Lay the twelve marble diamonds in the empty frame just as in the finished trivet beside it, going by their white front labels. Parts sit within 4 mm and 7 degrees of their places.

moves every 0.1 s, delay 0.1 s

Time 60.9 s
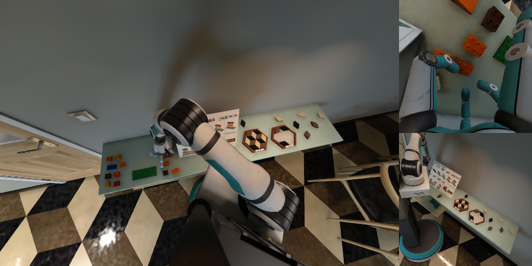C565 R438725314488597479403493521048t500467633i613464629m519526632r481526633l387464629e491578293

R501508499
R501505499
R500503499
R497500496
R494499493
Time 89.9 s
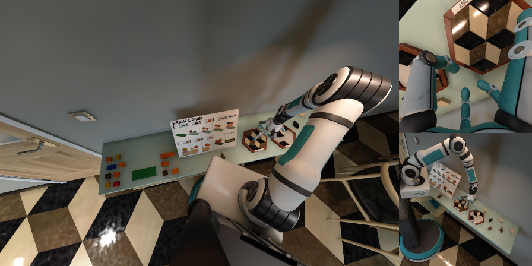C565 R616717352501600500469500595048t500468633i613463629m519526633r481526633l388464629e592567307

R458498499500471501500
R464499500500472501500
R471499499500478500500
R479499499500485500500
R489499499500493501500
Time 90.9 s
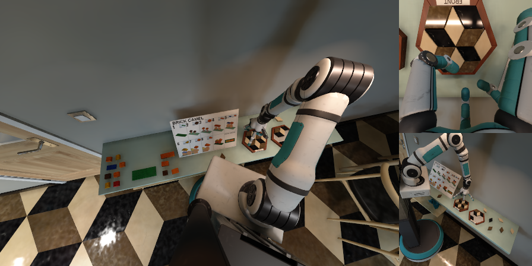C565 R595717353500600500426500567048t500468633i613463629m519526633r481526633l388464629e579563310

B506486500
B509478500
B512471500
B515464500
B518458500
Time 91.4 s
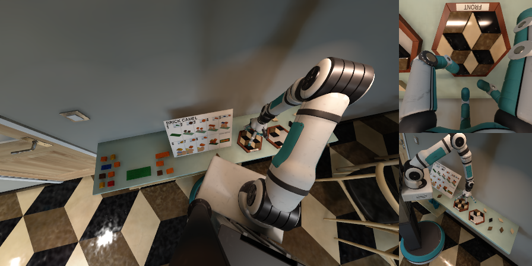C565 R595717352500600500426500567048t500468633i613463629m519526633r481526633l388464629e578563310

B521452500
B523447500
B524443501
B525439501
B527437500
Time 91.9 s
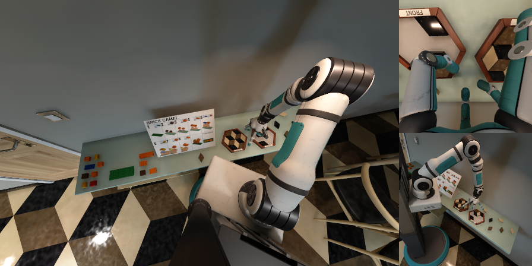C565 R595717352500600500426500567048t500468633i613463629m519526633r481526633l388464629e576563310

B528435500
B528434500
B528433500
B528434500
B527436500
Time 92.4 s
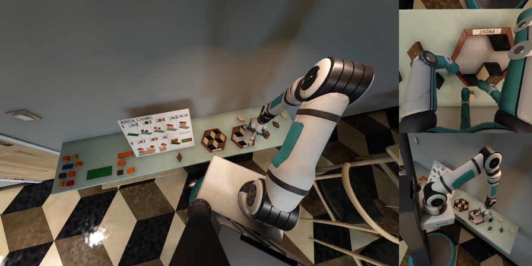C565 R595717353500600500426500567048t500468633i613463629m519526633r481526633l388464629e575563310

B526439500
B524443501
B523447501
B521451500
B518457500
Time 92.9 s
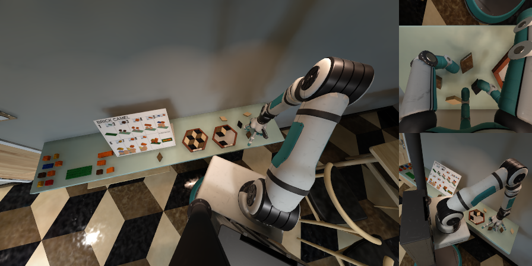C565 R594717353500600500426500567048t500468633i613463629m519526633r481526633l388464629e576563310

B515463500
B513469500
B510476500
B507484500
B504492500
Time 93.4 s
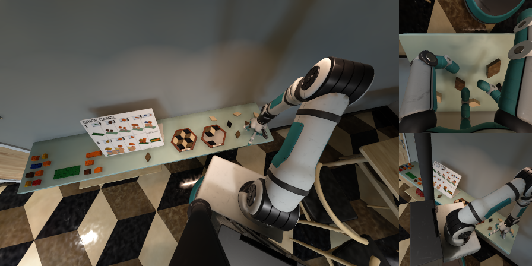C565 R594717352500600500426499567048t500468633i613463629m519526633r481526633l388464629e577563310

hold
hold
hold
hold
hold
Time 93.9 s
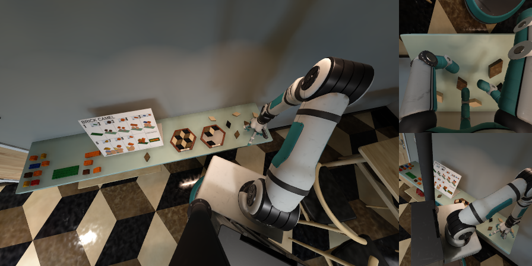C565 R595717352500600500426500567048t500468633i613463629m519526633r481526633l388464629e579563310

R495500499
R488501499500499500500
R482503499500496500500
R478504499500491500500
R478504499500487500500
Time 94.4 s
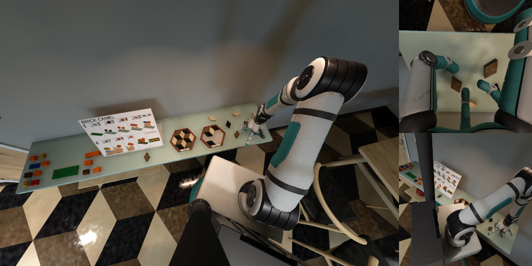C565 R590718353500600500424500566048t500468633i613463629m519526633r481526633l388464629e576563311

R481503499500484500500
R483503499500483500500
R483503499500483501500
R483503499500483501500
R483503499500484500500
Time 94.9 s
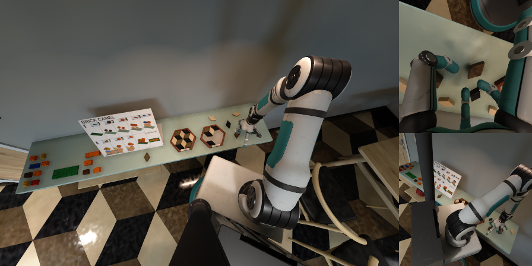C565 R580720353500600500409500541048t500468633i613463629m519526633r481526633l388464629e571564314

R482503499500485500500
R483502499501487500500
R490501499501492500500
hold
hold
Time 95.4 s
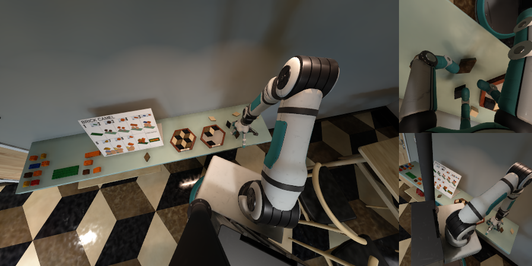C565 R571722353500600500402500517048t500468633i613463629m519526633r481526633l388464629e565564315

hold
R501506499
R501513500499500501500
R501518500
R501519499500500500500
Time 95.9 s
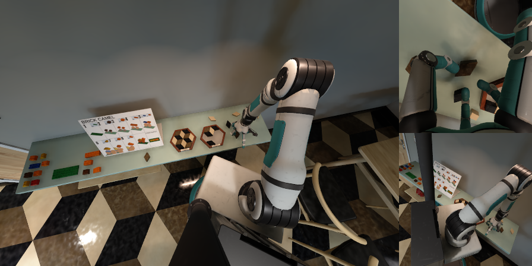C565 R571725353500600500402500518048t500468633i613463629m519526633r481526633l388464629e566567317

R501516498
R500512499
R500508499
R500504499
hold
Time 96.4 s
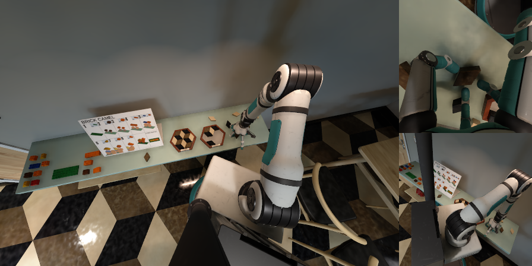C565 R571733353500600499402500518048t500468633i613463629m519526633r481526633l388464629e567574321

hold
Rt500501499m499499499r501499499
Rt500505499m497496499r503497499
Rm497496500
Rt500503500m497496500r503496500
Rm497496500r503496500
Rt500501500m497496500r502496500
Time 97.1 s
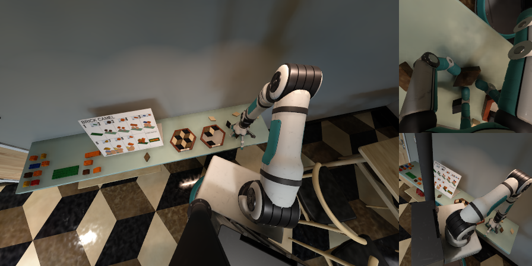C565 R571733353500600499402500518039t500472632i613463629m516522633r484523632l388464629e567574321

Rt500505500m497496500r503496500
Rm497496500r503496500
Rt500500501m500500499r503496500
Rt500502498i499500501m498497498r501498498l500500501
Rt500503497i497501503m498497497r502497497l502500502
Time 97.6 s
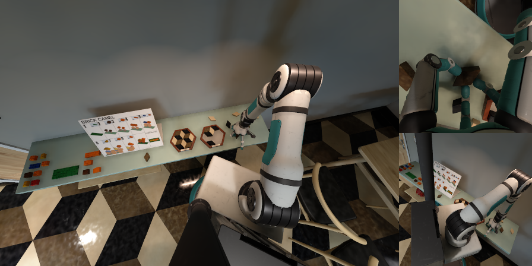C565 R571733353500600500402500518032t500474633i613463629m514519633r487519634l388464629e567574321

Rt500505497i495502504m497496498r502497497l504501503
Ri495502505l506502505
Ri495502504r502496498l505502505
Rt500506497i495502504r503496497
R501499499i497501502m497495497r503495497l505502504
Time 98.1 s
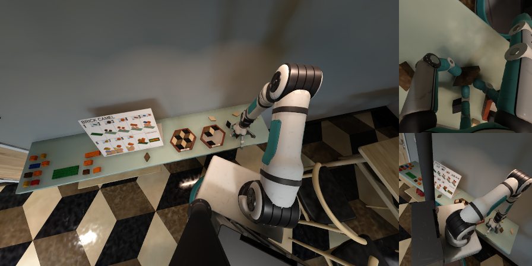C565 R571733353500600499402500518032t500474632i608465634m514519633r487519633l392465633e567574321

R501494499t500507497i496501503m496494497l501500501
R500487498
R497478497501503500500t500508496i496501503m496493496r504494496l502500501
R493472496501506500500t500508495i496501502r504493495l501500501
R484472492500511500500t500509494i497501502m495492495r505493495
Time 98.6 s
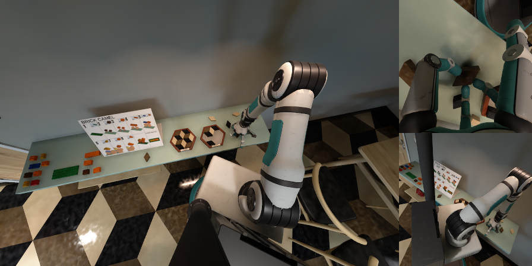C565 R571728353500600500402500519032t500474633i602467638m513519633r487519633l394466636e566570318

R475477489500516500500i497501502m495492494l502501502
R467485487500518500500t500510493i497501502r505492494l502501501
R463491485500518500500
R462496484500518500500t500511493i497501502m494491493r506491494l501500500
R463499483500517501500t500512492i497501502m494490493l505501503
